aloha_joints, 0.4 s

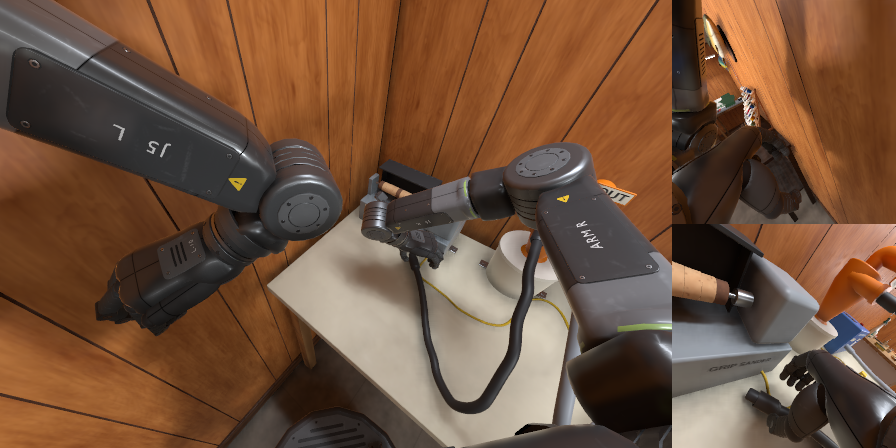R joints 90 27 -128 84 -107 94 -17, 468 -310 875, 4 -18 -98, -15 -97 17, 49, tips 15 15 124, 21 80 125, 4 78 125, -13 78 122, -28 80 109. L joints 142 4 -122 121 -44 106 23, 260 162 1175, 15 38 -91, 41 -86 -30, 50, tips 15 -14 124, 24 -79 125, 6 -80 125, -10 -40 66, -22 -39 60. Torso joints 369. Base. Head -9 46. Camera 73 -14 1462, 68 -11 -72, -16 -99 0
[2.481, 0.075, -2.129, 2.119, -0.762, 1.858, 0.399, 0.52, 0.015, -0.014, 0.124, 0.024, -0.079, 0.125, 0.006, -0.080, 0.125, -0.010, -0.040, 0.066, -0.022, -0.039, 0.060, 1.566, 0.466, -2.242, 1.468, -1.869, 1.646, -0.304, 0.51, 0.015, 0.015, 0.124, 0.021, 0.080, 0.125, 0.004, 0.078, 0.125, -0.013, 0.078, 0.122, -0.028, 0.080, 0.109, 0.369, 0.000, 0.000, 0.000, -0.159, 0.801]

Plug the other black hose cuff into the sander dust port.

[2.479, 0.074, -2.130, 2.120, -0.763, 1.855, 0.401, 0.52, 0.015, -0.015, 0.124, 0.024, -0.079, 0.125, 0.007, -0.080, 0.125, -0.010, -0.041, 0.065, -0.021, -0.039, 0.059, 1.489, 0.439, -2.241, 1.397, -1.903, 1.606, -0.299, 0.41, 0.015, 0.021, 0.124, 0.021, 0.075, 0.125, 0.004, 0.074, 0.125, -0.013, 0.075, 0.122, -0.028, 0.077, 0.109, 0.370, 0.000, 0.000, 0.000, -0.160, 0.800]
